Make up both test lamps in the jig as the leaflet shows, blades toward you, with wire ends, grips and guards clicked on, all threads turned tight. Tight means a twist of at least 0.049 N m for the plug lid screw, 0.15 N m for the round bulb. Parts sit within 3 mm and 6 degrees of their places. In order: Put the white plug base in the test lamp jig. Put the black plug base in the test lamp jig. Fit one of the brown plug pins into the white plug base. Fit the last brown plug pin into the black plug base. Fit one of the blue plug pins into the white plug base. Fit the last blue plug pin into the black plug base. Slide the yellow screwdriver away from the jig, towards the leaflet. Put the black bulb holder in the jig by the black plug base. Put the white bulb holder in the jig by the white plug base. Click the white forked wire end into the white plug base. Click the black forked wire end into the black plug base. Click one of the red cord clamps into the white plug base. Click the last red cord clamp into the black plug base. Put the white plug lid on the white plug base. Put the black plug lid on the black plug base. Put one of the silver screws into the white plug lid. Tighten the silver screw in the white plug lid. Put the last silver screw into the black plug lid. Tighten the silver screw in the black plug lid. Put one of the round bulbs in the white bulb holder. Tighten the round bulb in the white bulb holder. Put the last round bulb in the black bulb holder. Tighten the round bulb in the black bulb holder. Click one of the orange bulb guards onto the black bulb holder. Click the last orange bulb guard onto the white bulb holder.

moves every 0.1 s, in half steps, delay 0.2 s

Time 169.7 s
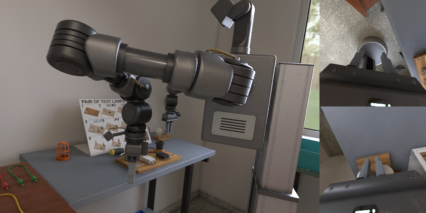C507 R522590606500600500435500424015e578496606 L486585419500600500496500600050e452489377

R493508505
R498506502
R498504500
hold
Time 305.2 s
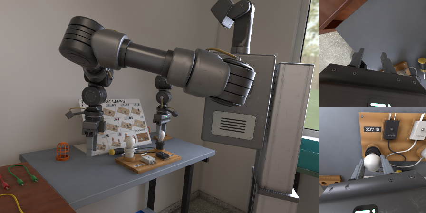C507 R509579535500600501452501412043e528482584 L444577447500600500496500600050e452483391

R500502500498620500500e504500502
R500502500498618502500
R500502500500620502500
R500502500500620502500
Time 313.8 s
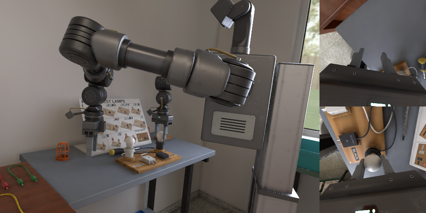C507 R509580535501600500431501572043e528482584 L444577447500600500496500600050e452483391

R500500502500620500500
R500500502502620500500
R500500502502620500500e497496496
R500500500502620500500
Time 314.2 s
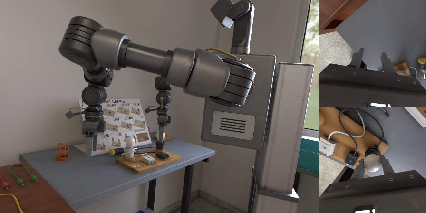C507 R509581534500600499516501599043e528483585 L444576447500600500496500600050e452483391

R500500502502618500500
R502500500500618500500e500498500
R502500500500620500500
R502500500500618500500
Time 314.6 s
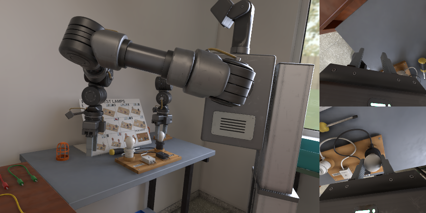C507 R509581534500600500577500564043e528482584 L444577447500600500496500600050e452483391

R500500500500620498500
R500500500500620498500e497496496
R500500500500620498500
R502500500500620500500
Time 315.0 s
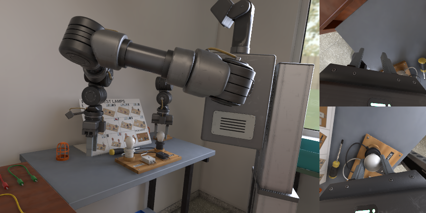C507 R509581535499600500599501486043e528483585 L444577447500600500496500600050e452483391

R502500500500622500500e500498500
R502500500500622500500
R500500500500620500500
R500498500500592500500
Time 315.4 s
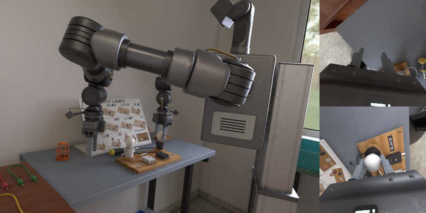C507 R509581535500600500557500418043e528482584 L444576447500600500496500600050e452483391

R500498500500550500500
R500498500500516500500
R500500500
hold
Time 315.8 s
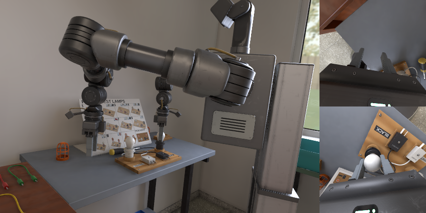C507 R509581535500600500497500400043e528482584 L444577447500600500496500600050e452483391

R500500500500500500514
hold
hold
hold
R500498500500492500500
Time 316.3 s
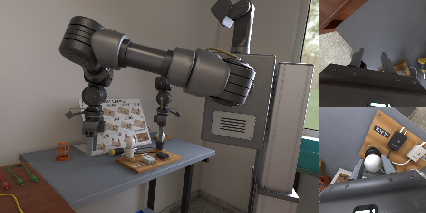C507 R509581535500600500496500400056e528482584 L444577447500600500496500600050e452483391

R500498500500456500500e499492496
R500500500500416500500
R500500500500392500500
R500500500500388500500
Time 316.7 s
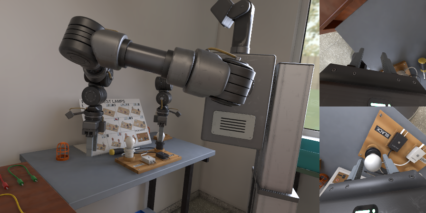C507 R509581535500600500507500400057e528482584 L444577447500600500496500600050e452483391

R500500502500388500500e500498500
R502500500500388500500
R500500500500388500500
R500500500500394500500
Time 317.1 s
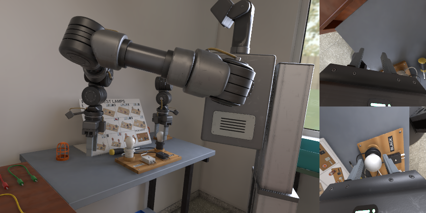C507 R509581535500600500574500433057e528482584 L444576447500600500496500600050e452483391

R500500500500430500500e498496498
hold
hold
hold
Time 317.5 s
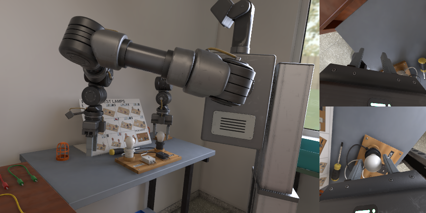C507 R509581535501600500600499494057e528482584 L444577447500600500496500600050e452483391

hold
R500500500500500502482
hold
hold
hold
